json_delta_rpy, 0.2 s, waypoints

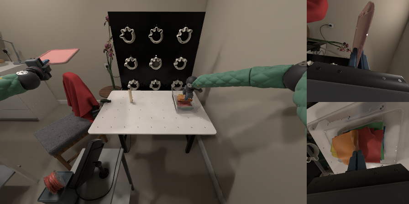R 968 -255 81, 33 -1 -94, -94 -5 -33, 2. L 805 668 437, 96 26 11, -11 -2 99, 6. Base. Head 2 36. Camera 150 7 644, 80 3 -60, 4 -100 0

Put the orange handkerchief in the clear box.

{"right": {"position": {"x": -8.7, "y": -0.6, "z": -6.3}, "rotation": {"roll": -0.1, "pitch": 1.1, "yaw": 0.0}, "grip": 0.01}, "left": {"position": {"x": 0.0, "y": 0.0, "z": 0.3}, "rotation": {"roll": 0.0, "pitch": -0.2, "yaw": 0.0}, "grip": 0.04}, "base": {"forward": 0.1, "left": 0.0, "turn_left": 0.0}, "head": {"pan": -0.1, "tilt": -0.1}}
